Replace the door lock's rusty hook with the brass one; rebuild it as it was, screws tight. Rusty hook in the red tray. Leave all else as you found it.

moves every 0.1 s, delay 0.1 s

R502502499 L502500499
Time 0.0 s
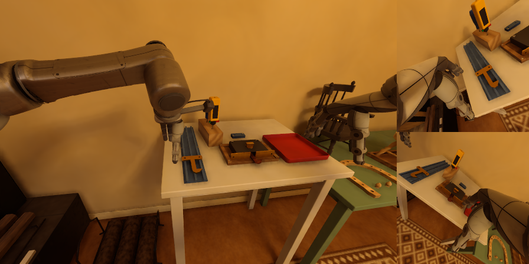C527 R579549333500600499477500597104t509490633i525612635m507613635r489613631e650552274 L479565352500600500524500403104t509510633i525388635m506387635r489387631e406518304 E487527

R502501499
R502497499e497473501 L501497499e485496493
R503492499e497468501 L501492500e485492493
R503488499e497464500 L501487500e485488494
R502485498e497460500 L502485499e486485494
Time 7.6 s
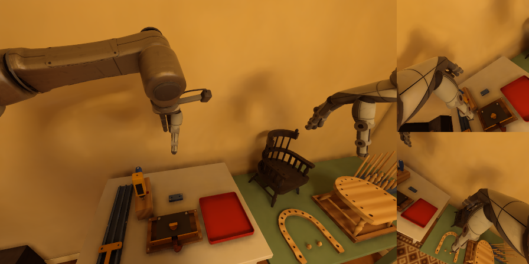C535 R582546327500600499483501599104t509490633i525612635m507613635r489613631e647545264 L483562353500600500517500402104t509510633i525388635m506387635r489387631e402516308 E490535

E541586
E527556
hold
hold
hold
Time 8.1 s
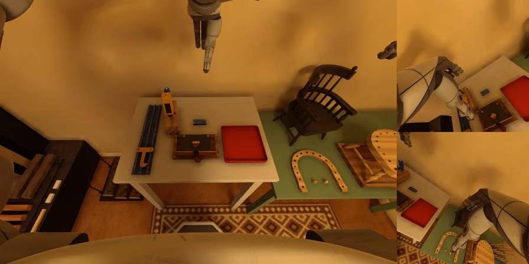C554 R597539316500600499500501600104t509490633i525612635m507613635r489613631e651538243 L504555358500600500501500400104t509510633i525388635m506387635r489387631e417509328 E500555

hold
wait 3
Lt499505498i500494497m500497498r500499500
Lt498514494i500484492m500489494r500493496
Lt497523487i500477485m500478486r500484490
Lt498524484i500477481m500477483r500476483
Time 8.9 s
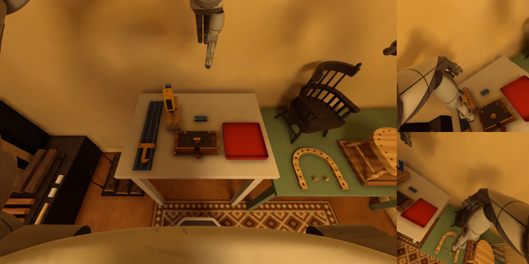C555 R597539316500600499500501600104t509490633i525612635m507613635r489613631e651538243 L505555359500600500500500400104t508515631i525382632m506384633r489385631e417509328 E500555

Li500486486m500481483r500478482
Li500492491
Lt500503496r500494493
hold
hold
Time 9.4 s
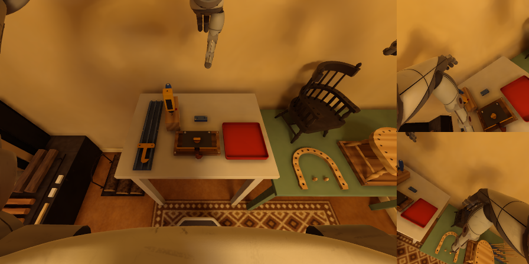C555 R597539316500600499500501600104t509490633i525612635m507613635r489613631e651538243 L505555359500600500500500400104t506539615i525358612m507357612r488358609e417509328 E500555

L500501498
L502502496499499498500
L504503494499498496500e503496499
L506505491498497494500e500492497
L509506488497496492500e501492497
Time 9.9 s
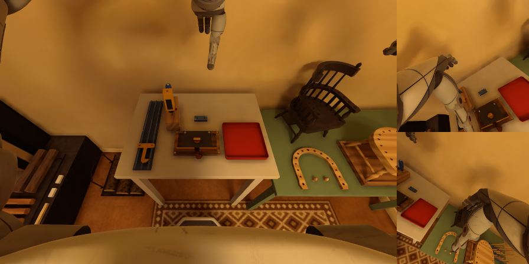C555 R597539316500600499500501600104t509490633i525612635m507613635r489613631e651538242 L507556357505600498503498400104t506538615i525358612m507357612r488357608e417509328 E500555

L511507485496495490500e501492497
L513508483494494488500e501492497
L514509480492492486500e501490496
L516509477490490484500e501491496
L516509473488488483500e501491496
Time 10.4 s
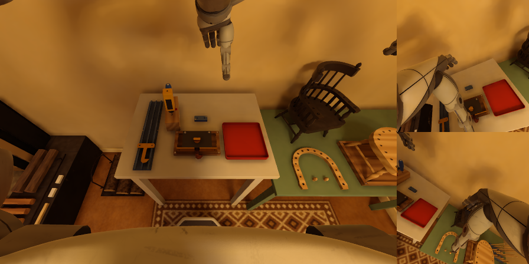C555 R597539316500600499500501600104t509490633i525612635m507613635r489613631e651538243 L516559347528595489514485402104t506538615i525358612m507357612r488357608e418505327 E500555

L515510470485485483500e500489495
L515509468482482482500e500487494
L514507465479479481500e499488494
L513505463475475482500e498489494
L512502463470471483500e498489494
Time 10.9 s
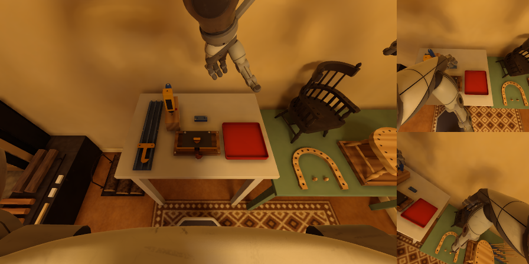C555 R597539316500600499500501600104t509490633i525612635m507613635r489613631e651538243 L525563330562575476534447423104t506538615i525358612m507357612r488357608e418500324 E500555

L511498463465466484500e497489493
L510493464461461485500e495489493
L509489468456456488500e494490493
L508484472451452491500e493491493
L508480478448449494500e492493494
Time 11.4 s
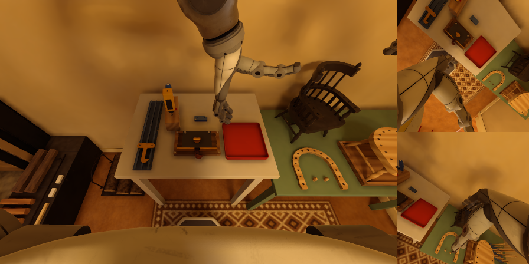C555 R597539316500600499500501600104t509490633i525612635m507613635r489613631e651538243 L533557314590543494543410511104t506538615i525358612m507357612r489357608e416494321 E500555

L508478485445447496500e491494494
L507477493443446499500e491494493
L506478499441445502500e491494493
L506479505440444503500e491494493
L505481512438444504500e491494493
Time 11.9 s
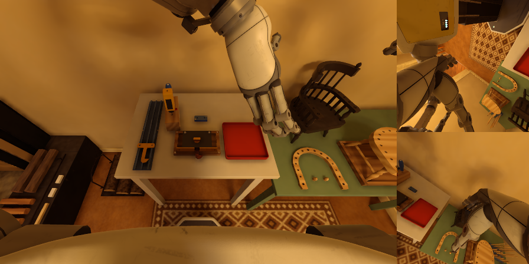C555 R597539316500600499500501600104t509490633i525612635m507613635r489613631e651538243 L536546313574560532479475595104t506538615i525358612m507357612r488357608e413490317 E500555

L504485518437444504500
L506489525436442504500
L508497532437440503500
L509508537442439503500
L507522536453444503500
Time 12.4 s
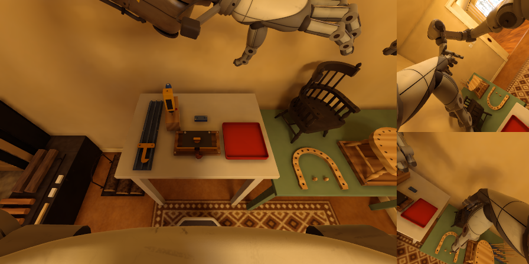C555 R597539316500600499500501600104t509490633i525612635m507613635r489613631e651538243 L539543325545589508412542521104t506538615i525358612m506357612r488357608e411490316 E500555

L505531530466451504500
L501536522476458506500e513514513
L496536516483463508500e514514513
L491537510487466509500e515514512
L488536506490469509500e516513511
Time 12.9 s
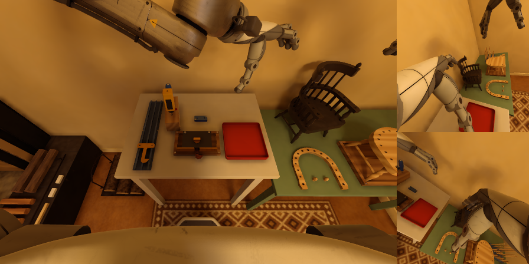C555 R597539316500600499500501600104t509490633i525612635m507613635r489613631e651538243 L539561338535593491433519429104t506538615i525358612m507357612r489357608e417499323 E500555

L484534503492471510500e516513510
L481531501494473511500e516511509
L478528499495475511500e515510507
L477525496496477511500e514511507
L477522494498479510500e512512507
